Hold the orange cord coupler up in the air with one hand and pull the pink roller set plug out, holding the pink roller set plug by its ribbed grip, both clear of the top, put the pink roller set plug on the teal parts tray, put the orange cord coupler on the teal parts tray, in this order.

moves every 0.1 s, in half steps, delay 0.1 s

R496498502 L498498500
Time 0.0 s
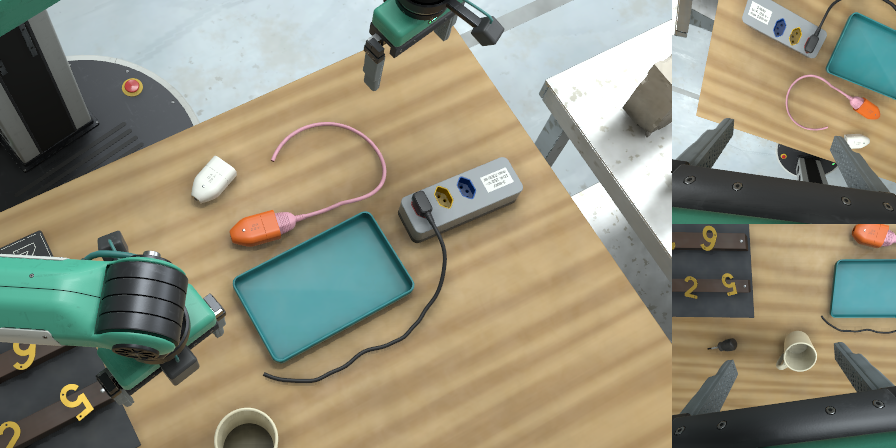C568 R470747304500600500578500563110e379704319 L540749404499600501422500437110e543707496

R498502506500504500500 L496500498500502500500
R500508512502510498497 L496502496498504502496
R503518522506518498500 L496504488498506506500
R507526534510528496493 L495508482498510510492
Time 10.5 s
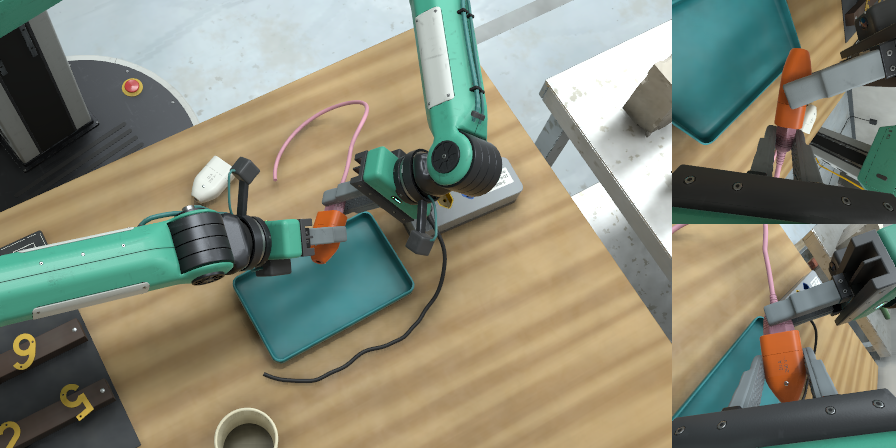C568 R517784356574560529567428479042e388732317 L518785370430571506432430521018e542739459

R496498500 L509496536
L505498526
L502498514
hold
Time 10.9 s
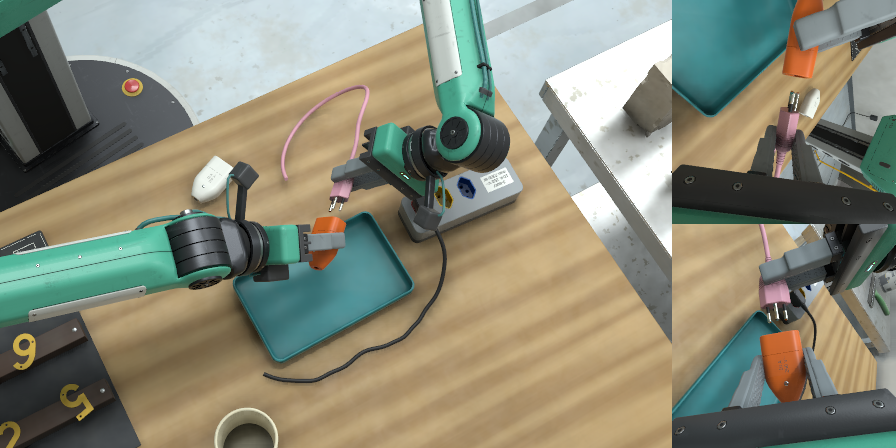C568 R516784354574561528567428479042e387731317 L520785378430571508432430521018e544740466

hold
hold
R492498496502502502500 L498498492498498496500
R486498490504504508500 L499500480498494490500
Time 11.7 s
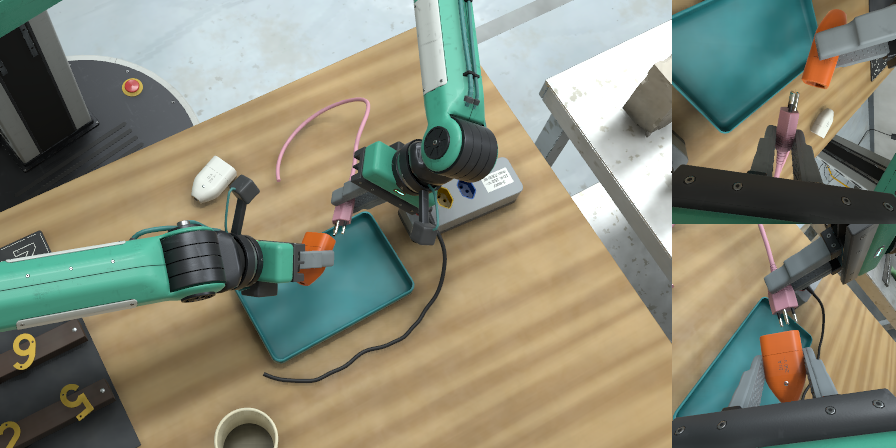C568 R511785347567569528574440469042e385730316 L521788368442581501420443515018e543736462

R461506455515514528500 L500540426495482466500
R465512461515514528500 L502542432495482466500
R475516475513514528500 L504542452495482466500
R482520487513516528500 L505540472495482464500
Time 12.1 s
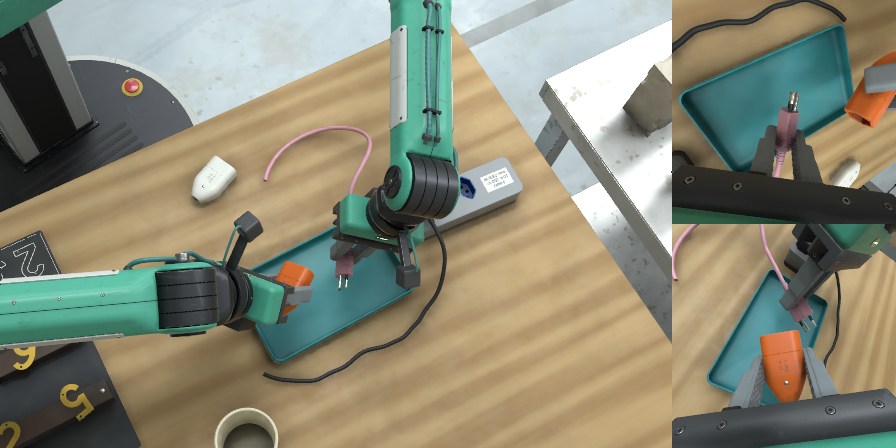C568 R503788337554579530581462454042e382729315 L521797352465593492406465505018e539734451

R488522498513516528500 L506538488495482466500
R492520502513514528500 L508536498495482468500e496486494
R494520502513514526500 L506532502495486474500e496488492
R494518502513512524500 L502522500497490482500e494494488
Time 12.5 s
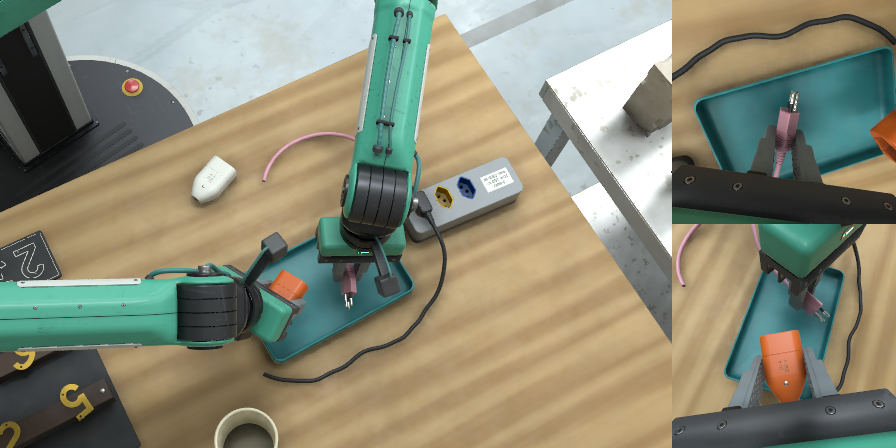C568 R501793337539586533580486442042e388728317 L523806350491599486401490492018e538731448

R496512504509510518500 L500514500498494490500
R498506502506506510500 L500508502500498496530
R496500502502502504500
R496498502
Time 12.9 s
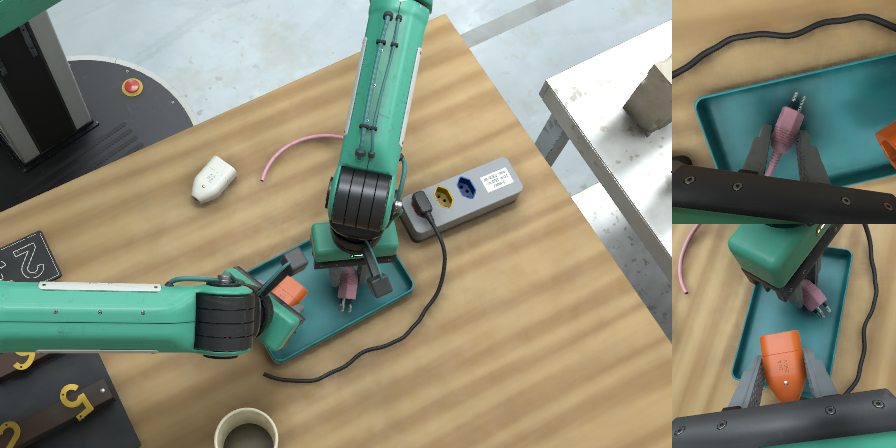C568 R501796337531588537577499437042e392729319 L524809350498599486401496489039e538730447

hold
hold
hold
R502502504 L498488500
R504510508 L498474502
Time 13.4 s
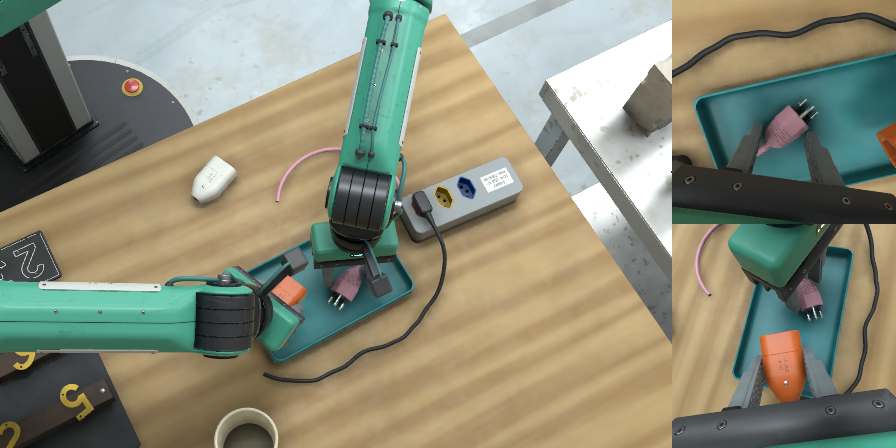C568 R501796337531588537577499437042e392729319 L524809350498599486401496489048e538730447

R508522512 L496452504
R509532516500500500500 L496434510
R510536514 L493424526e505462520
R506536508500500500500 L489422542e509456534
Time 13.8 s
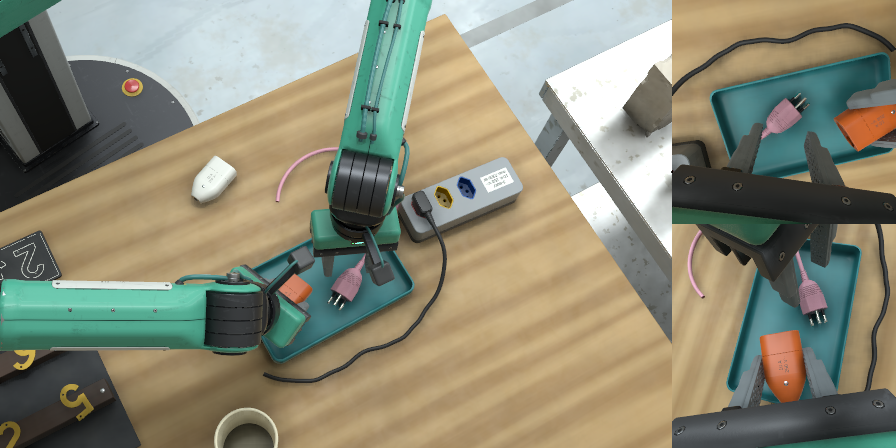C568 R503802340530588537578500437042e395732320 L523798351498599486401496489048e538726449

R500532506 L487426548
R498526504 L488434550
R498516502 L491452538
R498508500500500500518 L493472522
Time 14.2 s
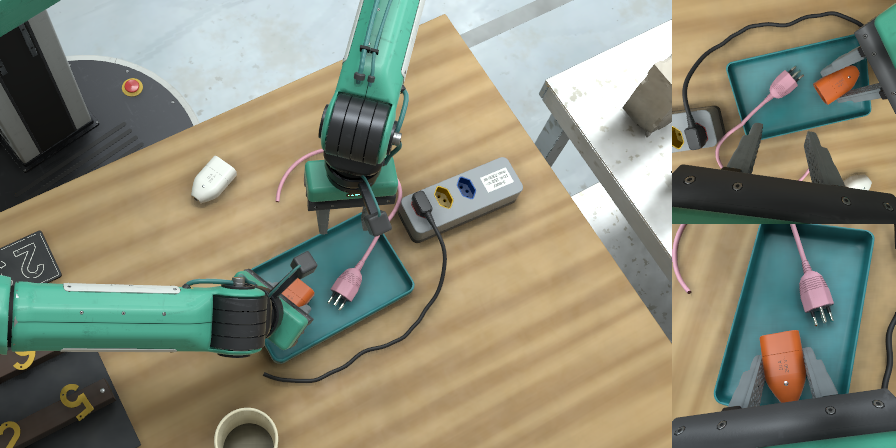C568 R504809340530588537578500437042e397736321 L521783361498599485401497489048e541717459

L496488510
R498498500
hold
hold
hold
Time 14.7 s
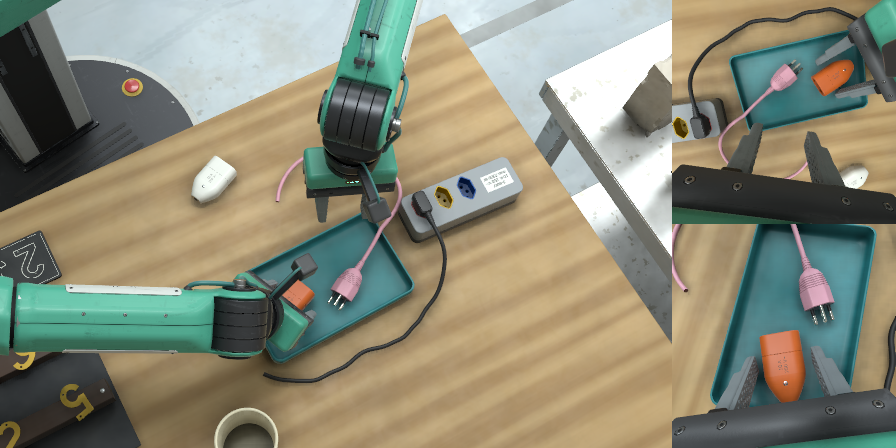C568 R504810340530588537578500437060e397737321 L521781363498599486401496489048e541716462

R498484500
R496466500
R490440496e494466498 Le498504492
R482418487
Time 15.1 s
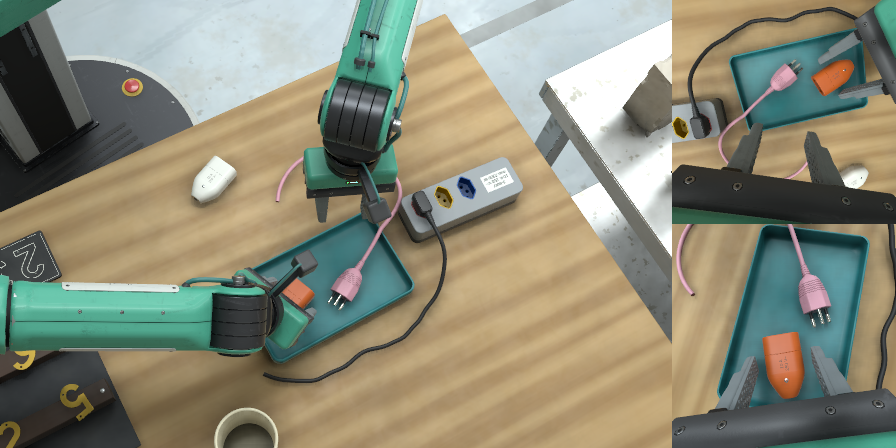C568 R503805340530588537577500437060e397735321 L521781363498599486401496489048e541716462

R471408473
R459416465
R463440467
R475464479
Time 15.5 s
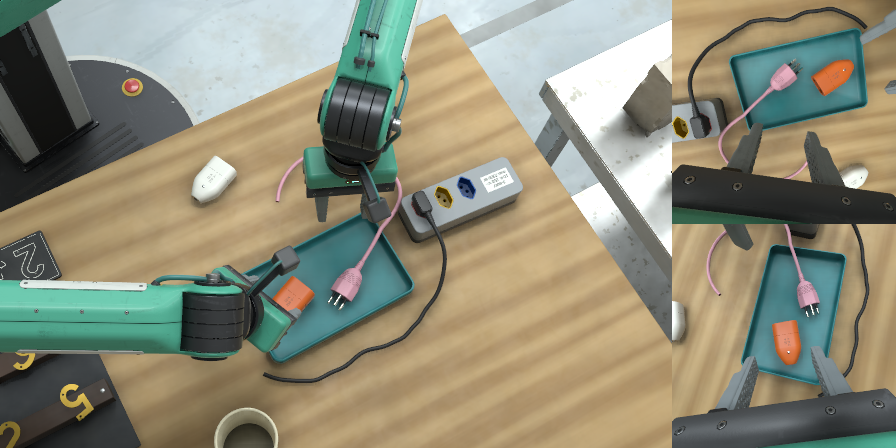C568 R497786334531588537577500437060e389725318 L520781363498599486401496489048e541716462

R488484490
R496494498
hold
hold
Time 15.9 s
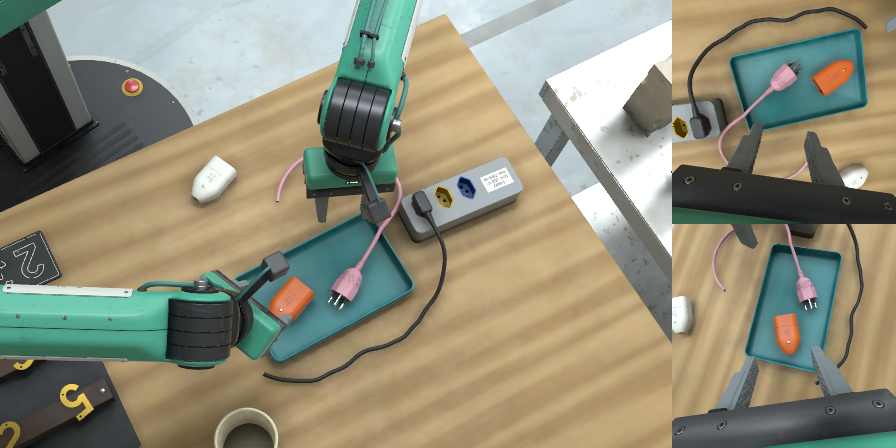C568 R495783331530588537578500437060e386723317 L521781363498599486401496489048e541716462

hold
hold
hold
hold
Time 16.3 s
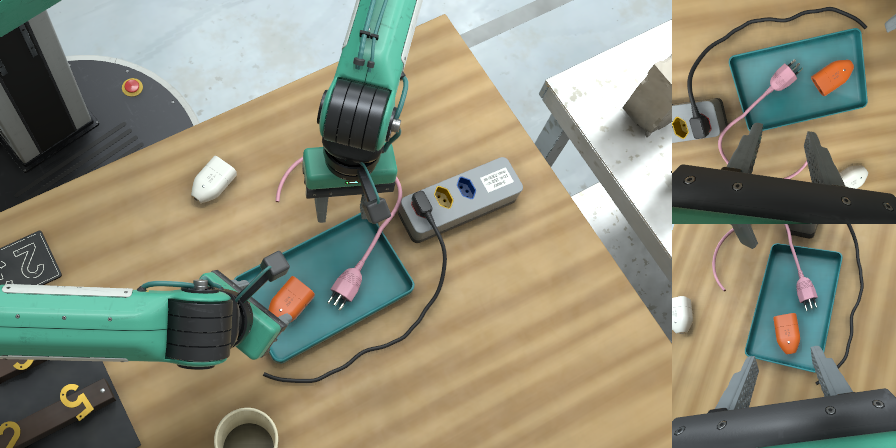C568 R495783331530588537578500437060e386723317 L520781363498599486401496489048e541716462

hold
hold
hold
hold
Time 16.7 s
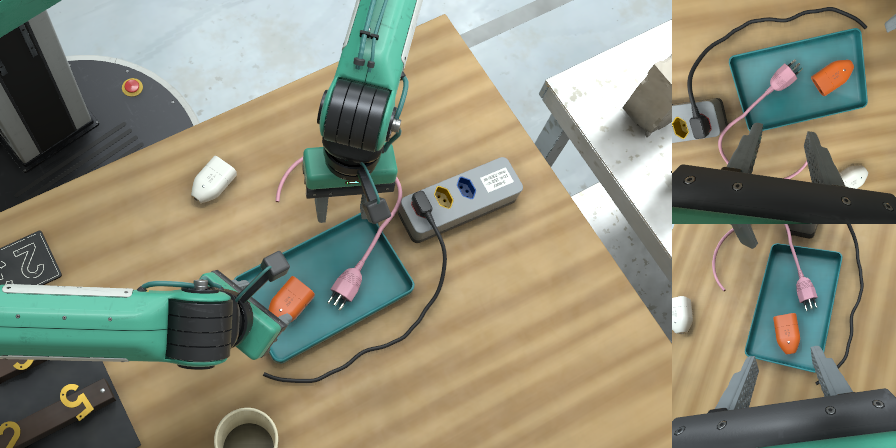C568 R495783331530588537578500437060e386723317 L520781363498599486401496489048e541716462

done
